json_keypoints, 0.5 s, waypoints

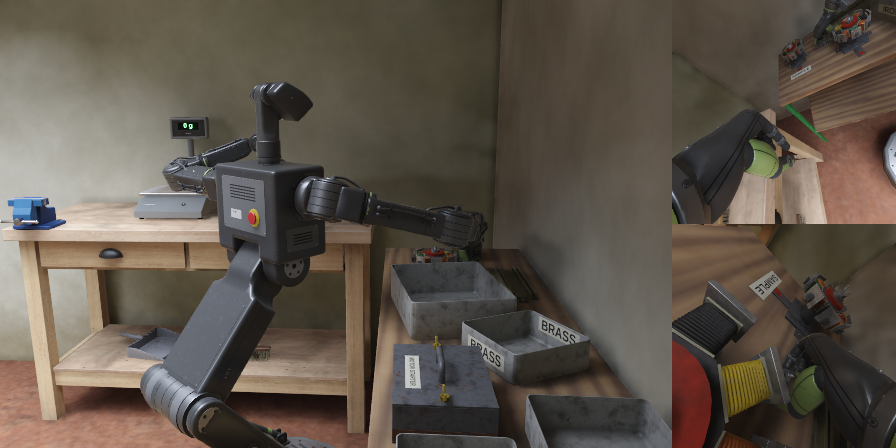R 622 -219 -4, 9 -5 -99, 73 68 3, 7, tips 17 30 106, 18 60 108, 6 44 75, -10 40 66, -21 39 59. L 335 310 221, 1 -1 -100, -87 50 -1, 0, tips 15 -36 124, 16 -58 125, 6 -43 75, -10 -40 66, -21 -39 59. Base. Camera -909 -1302 562, 65 73 -21, 74 -67 -2
{"right": {"points": [610.9, -212.9, 115.7, 612.2, -228.2, -4.0, 631.9, -209.8, -3.1], "thumb": [17.5, 30.2, 106.5], "index": [18.2, 60.5, 107.9], "middle": [6.3, 43.6, 74.5], "ring": [-9.5, 39.7, 65.7], "little": [-21.2, 39.4, 59.5]}, "left": {"points": [334.5, 311.0, 341.2, 326.4, 315.3, 221.1, 343.8, 305.4, 221.3], "thumb": [15.1, -35.9, 124.4], "index": [15.8, -57.6, 125.3], "middle": [6.2, -43.4, 74.7], "ring": [-9.8, -40.4, 65.8], "little": [-21.0, -38.9, 59.4]}, "base": [0.0, 0.0, 0.000]}

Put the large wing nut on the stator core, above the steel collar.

{"right": {"points": [610.7, -213.4, 114.2, 614.3, -226.5, -5.4, 628.9, -212.9, -4.8], "thumb": [18.0, 36.0, 104.0], "index": [19.0, 54.7, 104.7], "middle": [6.4, 43.7, 69.7], "ring": [-9.5, 40.0, 61.8], "little": [-20.2, 39.5, 56.0]}, "left": {"points": [334.5, 310.7, 341.3, 326.4, 315.1, 221.2, 343.8, 305.1, 221.4], "thumb": [14.9, -35.9, 124.4], "index": [15.5, -58.5, 126.0], "middle": [5.7, -43.9, 74.4], "ring": [-9.9, -40.1, 66.4], "little": [-21.2, -39.1, 59.1]}}
